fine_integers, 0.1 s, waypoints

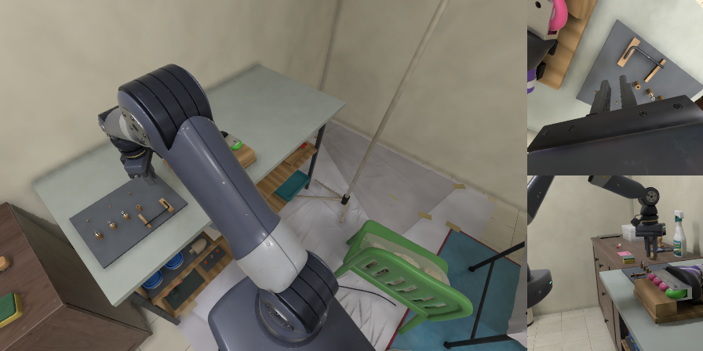R 578 171 120, 0 -1 -100, -90 44 -1, 18. Base. Camera -5 143 720, 52 -36 -78, -55 -83 1
57780,17142,11975,16630,-26620,194,1802,0,0,0

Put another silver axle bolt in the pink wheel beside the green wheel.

57192,23518,9975,19610,-24593,186,1802,13,-15,-3
